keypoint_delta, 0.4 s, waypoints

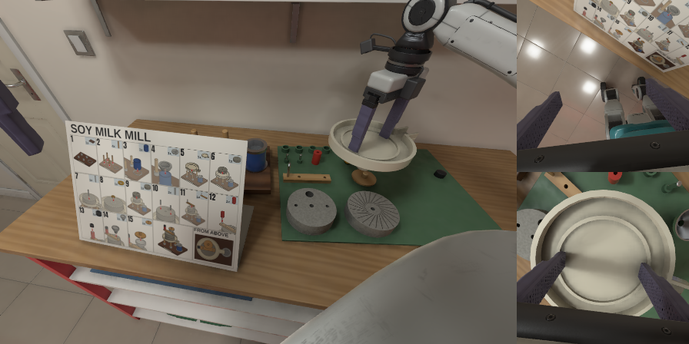R 285 295 436, 0 100 0, 86 0 52, 112. L -299 121 143, 0 100 0, 87 0 50, 128. Base. Head -30 43. Camera 494, 0 68 73, 100 0 0

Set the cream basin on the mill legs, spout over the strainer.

R500497499490500495510499507 L500500499 B500500520
